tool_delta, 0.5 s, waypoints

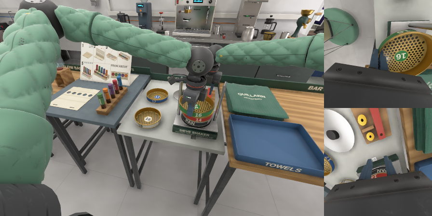R 253 425 697, 0 100 0, 91 0 -41, 34. L 114 367 441, -1 100 0, 48 0 88, 3. Camera 552, 0 61 79, 100 0 0

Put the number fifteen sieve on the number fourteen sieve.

R499498500500500500500 L501568510499500500497
